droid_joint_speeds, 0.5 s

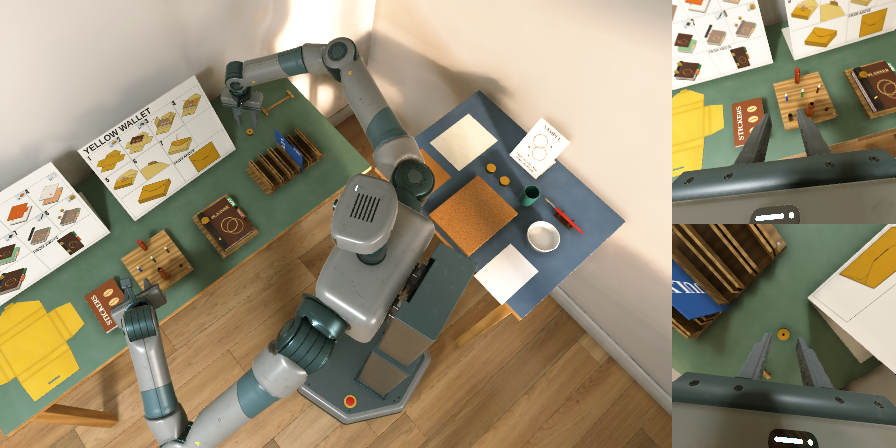R joints 93 38 -115 74 -81 69 -80, 714 -328 58, 0 0 -100, 91 41 0, 44. L joints 24 54 -9 130 -119 86 17, 579 336 186, 58 -27 -77, -42 -91 0, 44. Torso joints 689. Base. Camera -71 398 1628, 19 -34 -92, -84 -54 3

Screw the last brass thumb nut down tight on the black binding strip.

[-0.06, -0.01, 0.00, -0.03, -0.02, -0.05, -0.01, 0.66, 0.00, 0.00, 0.00, 0.00, 0.00, 0.00, 0.00, 0.65, 0.000, 0.000, 0.000, 0.000]
